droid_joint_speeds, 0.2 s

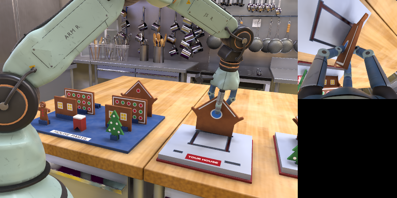R joints 45 35 76 22 61 -55, 466 -377 129, 22 13 -97, 98 0 22, 4, tips 0 -15 147, 7 5 145, -5 5 146. Torso joints 287. Base. Camera -362 -467 385, 88 37 -28, 40 -92 3

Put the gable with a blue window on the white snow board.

[-0.25, 0.54, -1.11, -0.66, 0.90, 0.73, 1.00, 0.000, 0.000, 0.000, 0.000, 0.000, 0.000, 0.000, 0.000, 0.000, 0.000, 0.000, 0.000, 0.00]
